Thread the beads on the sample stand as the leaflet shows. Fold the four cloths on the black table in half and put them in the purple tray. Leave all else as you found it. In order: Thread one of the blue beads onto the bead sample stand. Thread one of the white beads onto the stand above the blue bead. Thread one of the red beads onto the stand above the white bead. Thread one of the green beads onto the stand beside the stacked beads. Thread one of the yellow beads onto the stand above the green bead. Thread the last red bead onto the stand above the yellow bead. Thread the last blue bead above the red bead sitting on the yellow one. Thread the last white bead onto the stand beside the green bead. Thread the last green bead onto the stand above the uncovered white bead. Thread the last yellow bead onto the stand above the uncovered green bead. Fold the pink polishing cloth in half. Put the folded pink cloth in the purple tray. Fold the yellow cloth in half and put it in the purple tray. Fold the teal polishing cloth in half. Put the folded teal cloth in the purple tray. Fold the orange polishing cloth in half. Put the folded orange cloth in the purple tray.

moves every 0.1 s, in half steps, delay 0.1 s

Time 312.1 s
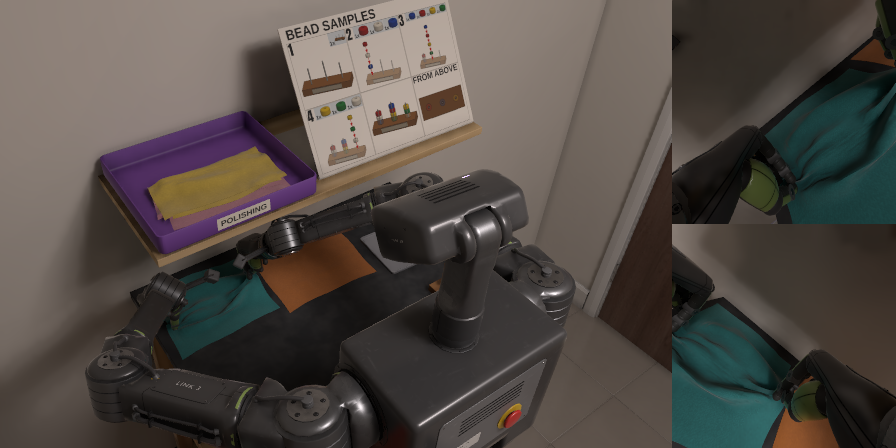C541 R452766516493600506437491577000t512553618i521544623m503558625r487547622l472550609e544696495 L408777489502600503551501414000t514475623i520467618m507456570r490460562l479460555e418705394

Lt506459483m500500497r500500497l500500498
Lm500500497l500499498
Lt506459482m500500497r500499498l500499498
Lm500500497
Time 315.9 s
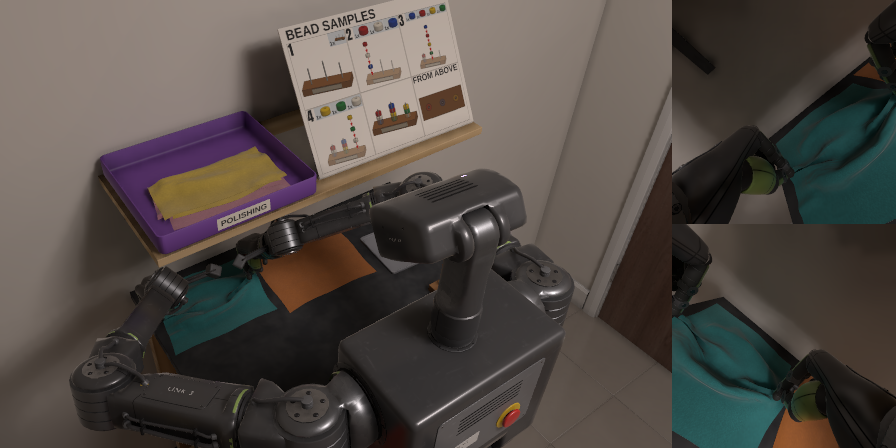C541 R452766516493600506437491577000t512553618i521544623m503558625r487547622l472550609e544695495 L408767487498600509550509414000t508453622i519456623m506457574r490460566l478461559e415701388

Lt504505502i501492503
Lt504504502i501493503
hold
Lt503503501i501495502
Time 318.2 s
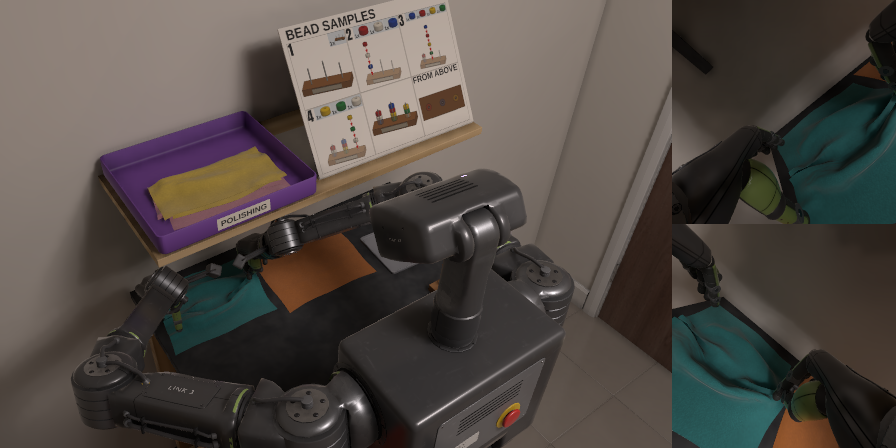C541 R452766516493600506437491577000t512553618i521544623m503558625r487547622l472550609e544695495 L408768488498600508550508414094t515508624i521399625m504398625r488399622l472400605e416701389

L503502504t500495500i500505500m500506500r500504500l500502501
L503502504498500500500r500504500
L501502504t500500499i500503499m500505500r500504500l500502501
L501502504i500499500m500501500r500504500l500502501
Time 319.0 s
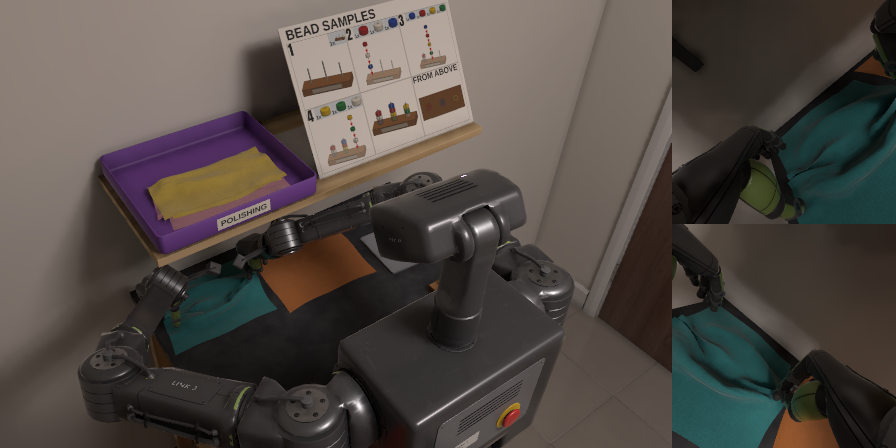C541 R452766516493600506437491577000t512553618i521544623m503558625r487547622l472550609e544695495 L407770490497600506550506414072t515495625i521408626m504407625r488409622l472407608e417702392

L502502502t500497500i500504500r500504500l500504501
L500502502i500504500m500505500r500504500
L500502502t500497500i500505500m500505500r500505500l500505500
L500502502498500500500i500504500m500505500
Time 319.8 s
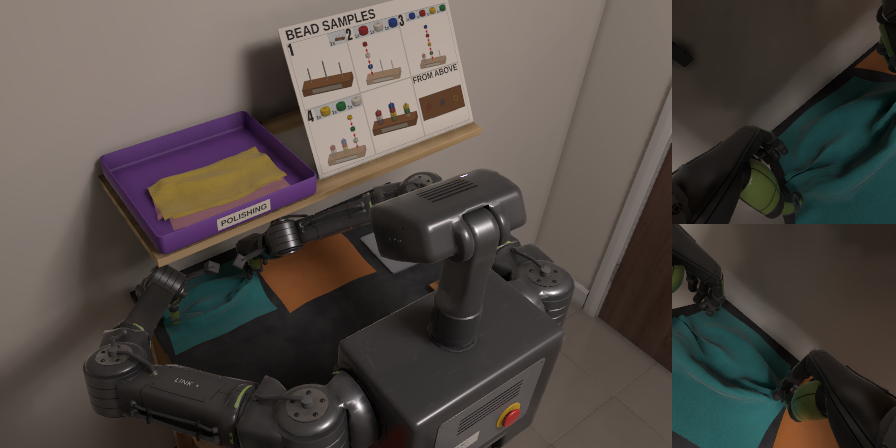C541 R452766516493600506437491577000t512553618i521544623m503558625r487547622l472550609e544695495 L407772491499600503550503414054t515488625i521419625m504418625r487418622l472417609e418703395

L502504502t500496500i500505500m500505500r500505500l500505500
L502504502t500498500i500505500
L502508500t500496500i500505500m500505500r500505500l500505500
L502508500t500496500i500504500m500505500r500504500l500503500
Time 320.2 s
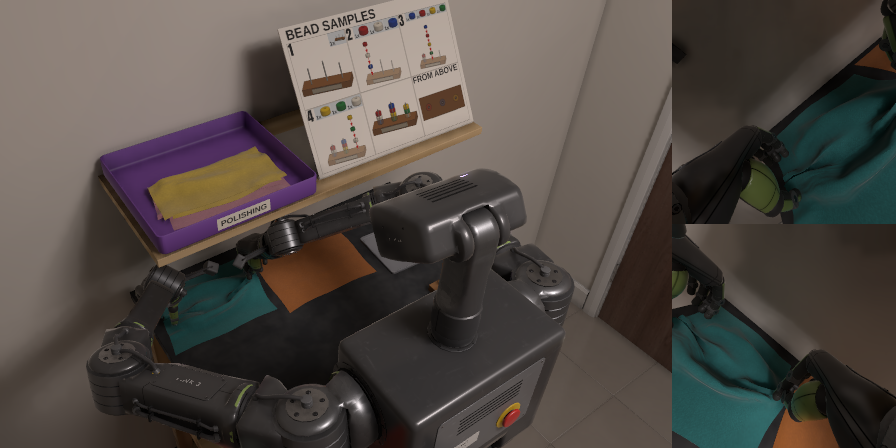C541 R452766516493600506437491577000t512553618i521544623m503558625r487547622l472550609e544695495 L407774492500600502550502414045t515483624i521424626m504423625r487423622l472422609e418703396

L504508499t500496500i500503500m500505500r500504500l500503500
L504506497t500495500i500503500m500501500
L502504498t500499500m500501500r500503500l500502500
Lt500494499i500504499m500502500r500506500l500506500
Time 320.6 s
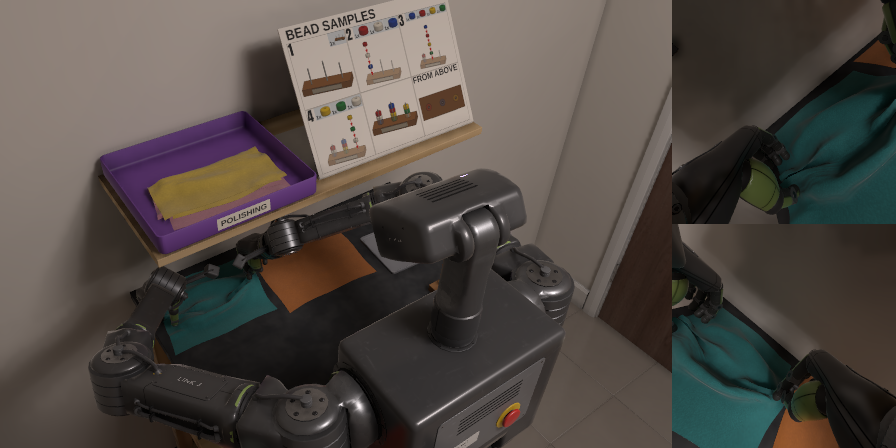C541 R452766516493600506437491577000t512553618i521544623m503558625r487547622l472550609e544695495 L407776492500600502550502414035t515478624i521428625m504428625r487428622l472426609e419704396

Lt499500500i501500500m500501500r500500499l501500500
Lt500501500i500499500r500498500l500499500
Ll500497500
hold
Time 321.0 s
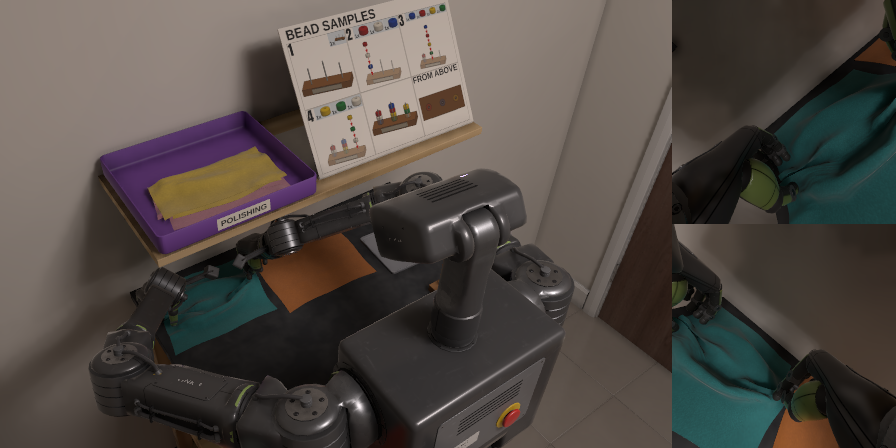C541 R452766516493600506437491577000t512553618i521544623m503558625r487547622l472550609e544695495 L407776492500600502550502414032t515476624i521430625m504429625r487430621l473427609e419705396

hold
L502498500
L502500500t500495500i500505500m500505500r500506500l500505500
L504500499
Lt500495500i500505500m500505500r500506500l500505500
Lt500495500i500505500m500505500r500506500l500505500
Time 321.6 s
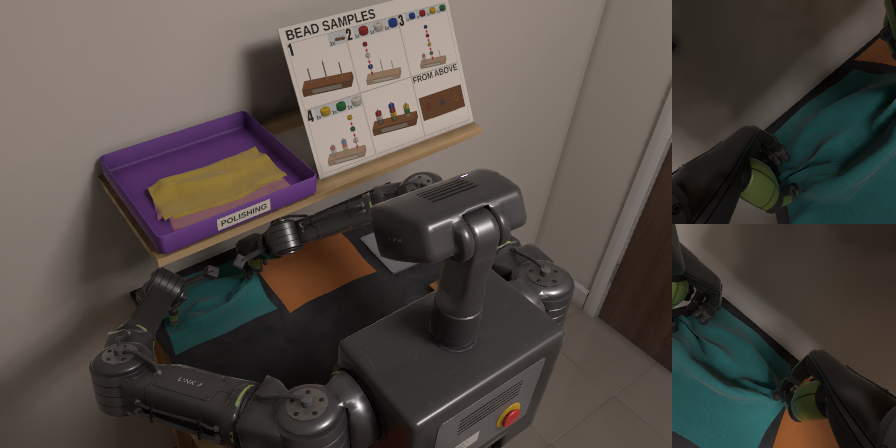C541 R452766516493600506437491577000t512553618i521544623m503558625r487547622l472550609e544695495 L407777492500600502550502414028t515476624i521432625m504432625r487432622l472430609e419705396

Lt500496500i500505500m500505500r500506500l500505500
Lt500495500i500505500m500505500r500506500l500505500
Lt500494500i500505500m500505500r500506500l500505500
Lt500494500i500505500m500505500r500506500l500505500
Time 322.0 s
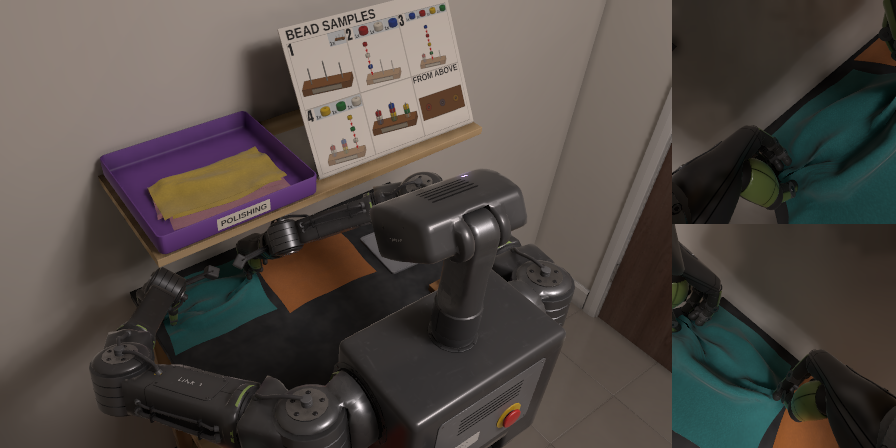C541 R452766516493600506437491577000t512553618i521544623m503558625r487547622l472550609e544695495 L407777492500600502550502414018t515472625i521439625m504438625r487440622l472437609e419705396

Lt500493499i500505500m500505500r500506500l501506500
Lt500492499i500505500m500505500r500506500l501506500
Lt500493499i500505500m500505500r500506500l500506500
Lt500495500i500506500m500506500r500506499l500505500
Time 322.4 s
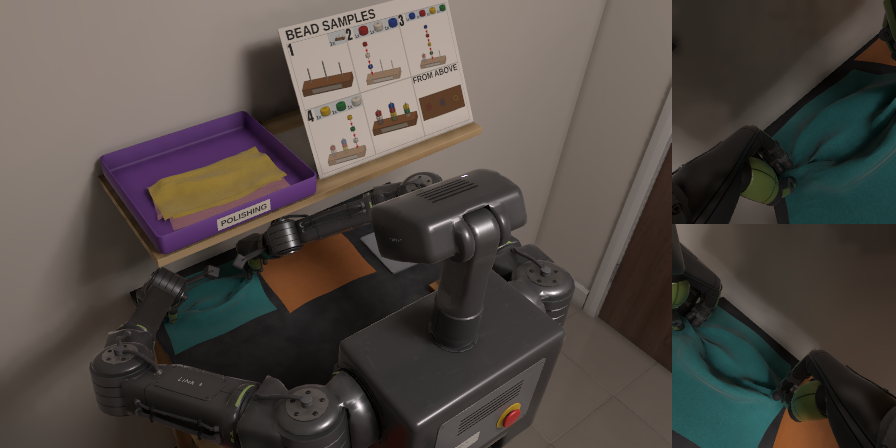C541 R452766516493600506437491577000t512553618i521544623m503558625r487547622l472550609e544695495 L407777492500600502550502414008t515467625i521444626m504443626r487447622l473443609e419705396

Lt500495500i500506499m500506499l500505500
Lt500495500i500507498m500506499l500505500
Lt500494499m500506499
Li500505499m500502499
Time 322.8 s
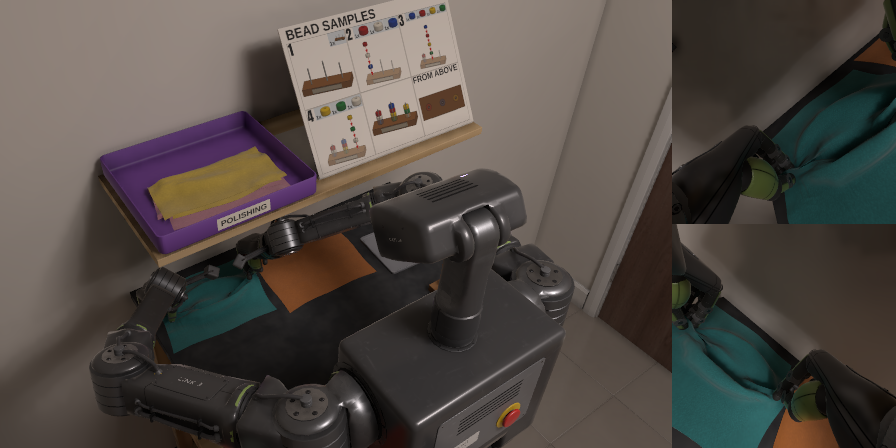C541 R452766516493600506437491577000t512553618i521544623m503558625r487547622l472550609e544695495 L407777492500600502550502414000t515463625i521448626m504448626r487452621l472449610e419705396

Lt501485495i499509497m501504498
Lt502477491i498514495m501506496
Lt503475490i498515494m501507496
hold
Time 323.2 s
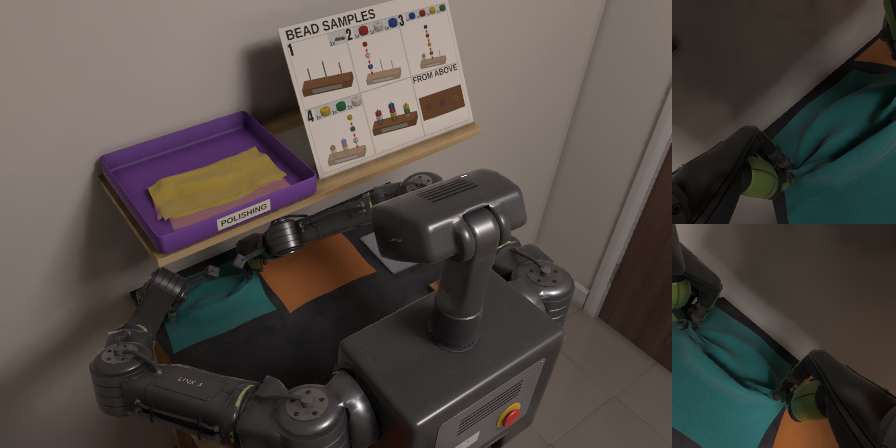C541 R452766516493600506437491577000t512553618i521544623m503558625r487547622l472550609e544695495 L407777492500600502550502414000t514462625i521448626m504449626r487452621l472451609e419705396

hold
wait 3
L502494498
L504490497
L504482497502500502500
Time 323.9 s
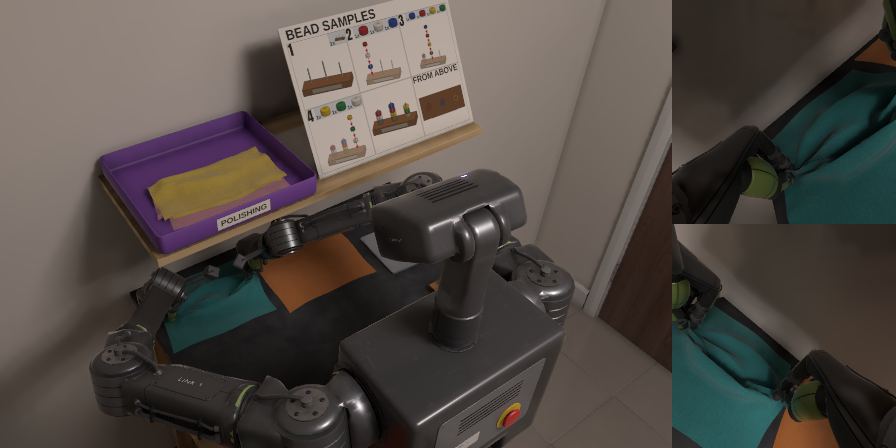C541 R452766516493600506437491577000t512553618i521544623m503558625r487547622l472550609e544695495 L407776492500600502550502414000t515462625i521449626m504449625r487453621l472451609e419705396

L505474495505500503500
L507470493505500503500
L505470493505500503500
L505472495505500503500
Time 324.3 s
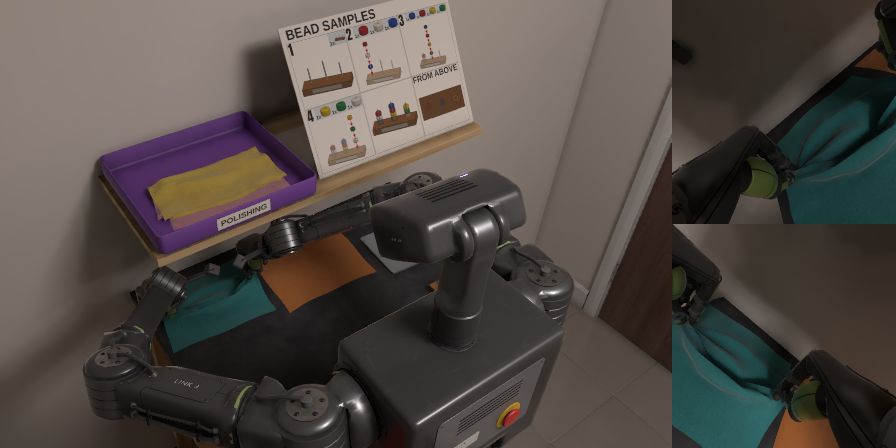C541 R452766516493600506437491577000t512553618i521544623m503558625r487547622l472550609e544695495 L407772491498600505550505414000t515461625i521449626m504449625r487453621l472451609e417703393

L505474495
L505480495502500502500
L505486497502500502500
hold
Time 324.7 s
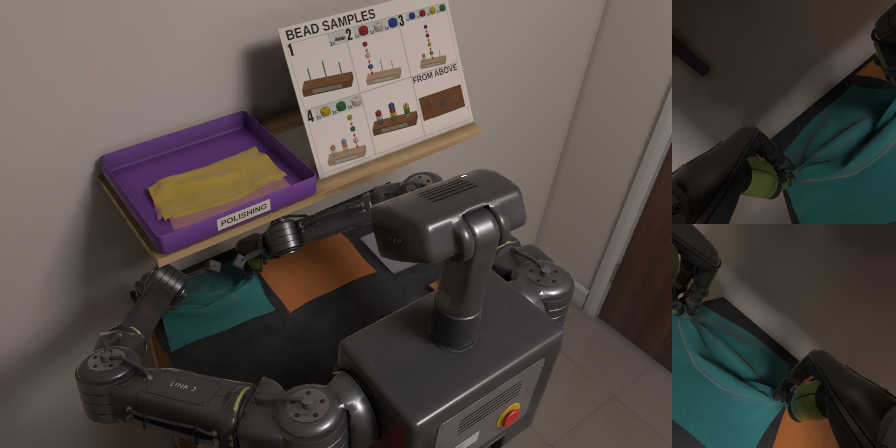C541 R452766516493600506437491577000t512553618i521544623m503558625r487547622l472550609e544695495 L408767490497600507550508414000t515461625i521449626m504449625r487453621l472451609e416701391

hold
hold
R504492499503500504500 L502492498504500501500
R504486497507500507500 L503486495507500505500
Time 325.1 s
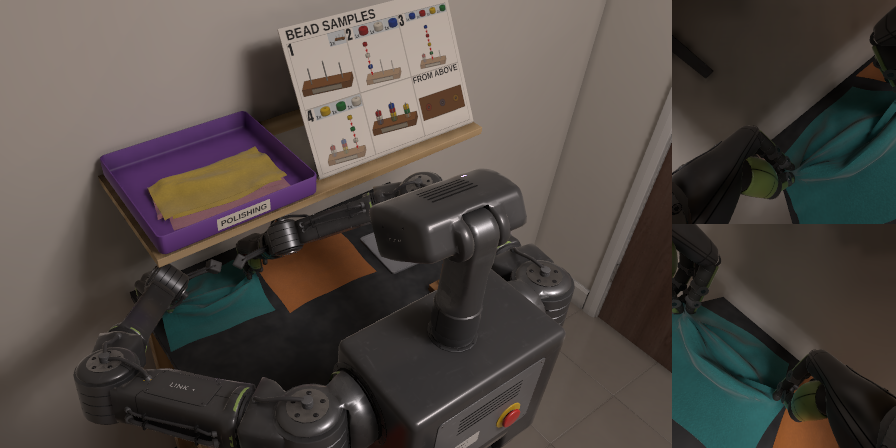C541 R452766516493600506437491577000t512553618i521544623m503558625r487547622l472550609e544695495 L408767490496600508550509414000t515461625i521449626m504449625r487453621l472451609e416701390

R507476495510500510500 L507478493512502508500
R511468492513500512500 L510470490516502509500
R512462489515500513500 L511464484518502511500
R513458485517500513500 L514458479520502510500
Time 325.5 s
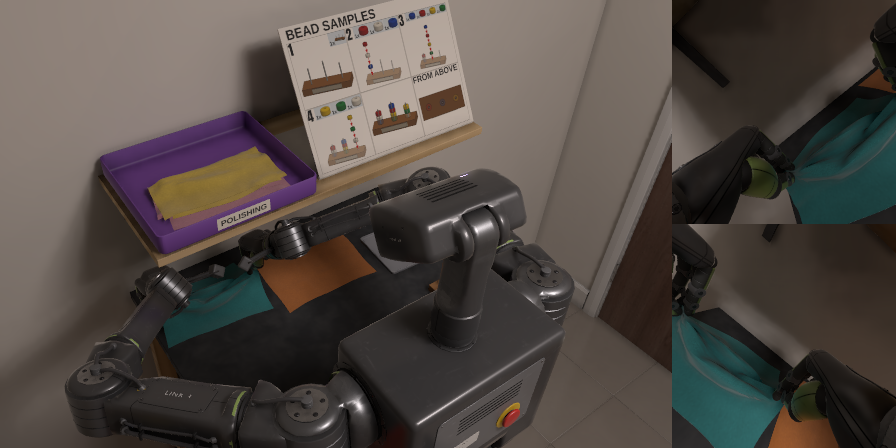C541 R452761515485598515438479575000t512553618i521544623m503558625r487547622l472550609e547694497 L409762488491598518548520415000t515461625i521449626m504449625r487453621l472451609e414701385

R518450478517500515500e520480510 L517450474520500510500
R522446469515500515500 L524446467518500511500
R531446459513500512500 L530444457514500509500
R535448452510500508500 L535448452512500508500
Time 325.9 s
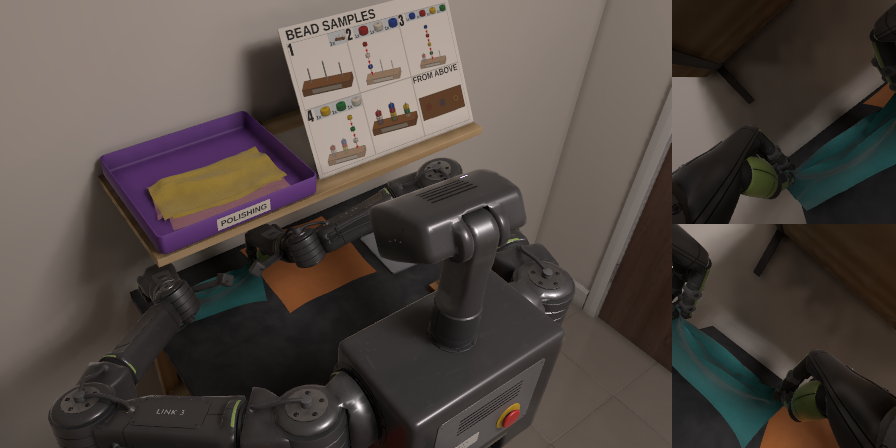C541 R456750510475593527441464572000t512553618i521544623m503558625r487547622l472550609e552690499 L412751482483593532546536419000t515461625i521449626m504449625r487453621l472451609e412701375

R538460447e513476504 L537458448
R540472445500500498500 L538472446498500498500
R542480443495500495500 L540478443493500495500
R543482440493500493500 L543482438491502496500
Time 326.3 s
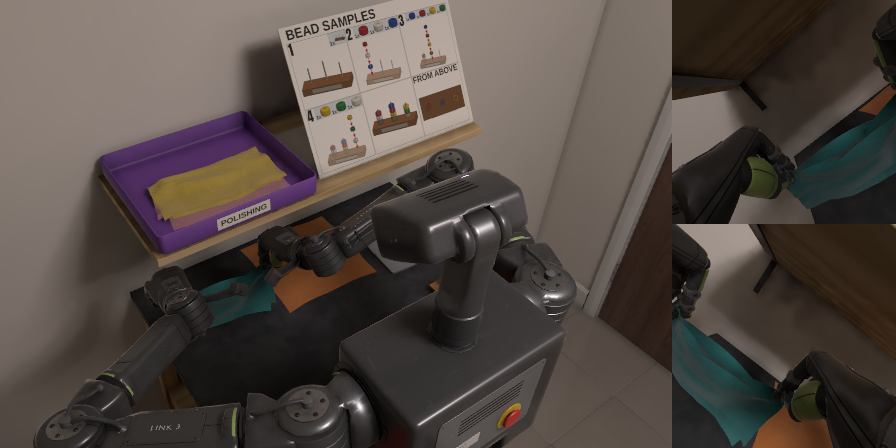C541 R464742498473592529441461571000t512553618i521544623m503558625r487547622l472550609e556685501 L420743471482592535545539420000t515461625i521449626m504449625r487453621l472451609e411699364

R543482440490500492500e502478498 L545482438491502496500
R543480440490500490500 L543480440489500494500
R542472443490500490500 L542474445486500493500
R540466447488500490500 L541466449484500493500e501474484
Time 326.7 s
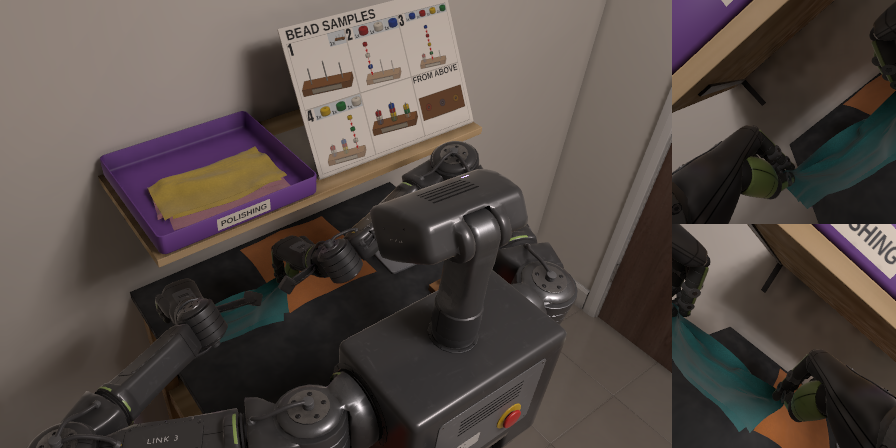C541 R473738485479595522439469573000t512553618i521544623m503558625r487547622l472550609e558681501 L429739457486595528547531417000t515461625i521449626m504449625r487453621l472451609e412696356

R539456451485500489500 L540456453484500491500e500468490
R536448456485500487500 L536448456482500489500
R528442468487500488500 L530442466484500491500
R520438480490500490500e513456493 L522438477487500495500
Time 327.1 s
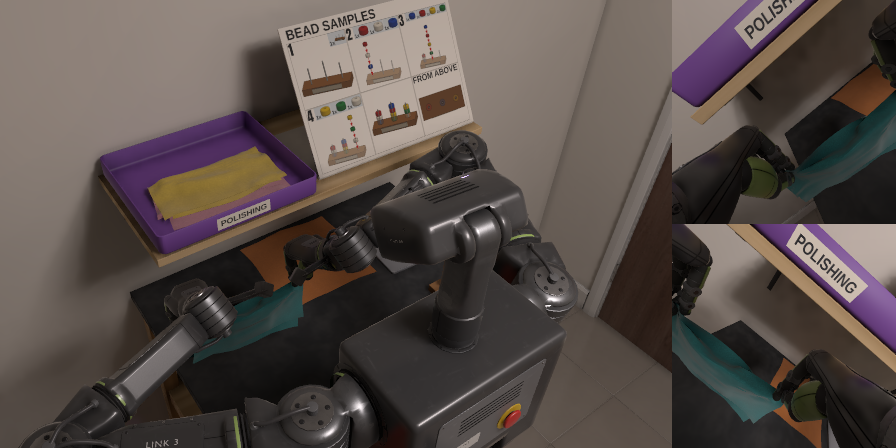C541 R481728474487598513437482576000t512553618i521544623m503558625r487547622l472550609e559675500 L437729447493598516548518414000t515461625i521449626m504450625r487453621l472451609e412690352

R514434487490500492500e515456493 L516432489491500496500
R511428494493500495500e517460493 L511428496493500495500
R510424498495500497500 L510426498493502497500
R510422498495500497500 L510422500493502497500
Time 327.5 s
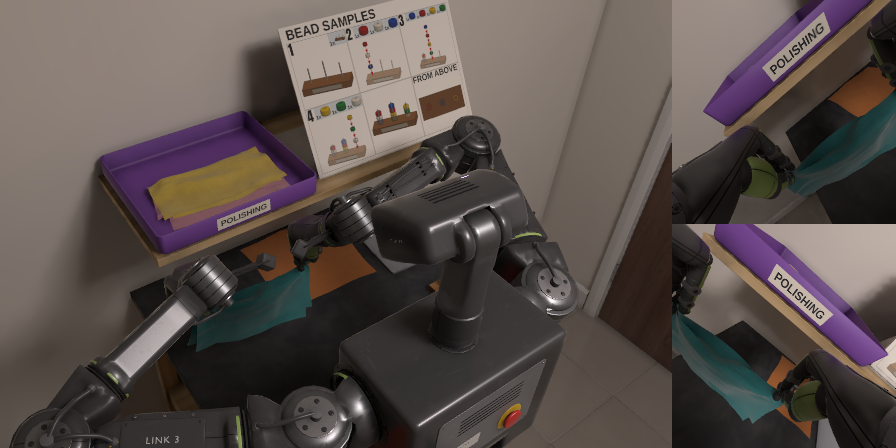C541 R484714472492599507437490577000t512553618i521544623m503558625r487547622l472550609e563666498 L440715444496599510549510413000t515461625i521449626m504449625r487453621l472451609e412683354

R508422500497500496500 L510420500
R509422502498500498500 L508420500498500498500
R509422502 L507422503
R507422503e511464484 L507422505e506460521
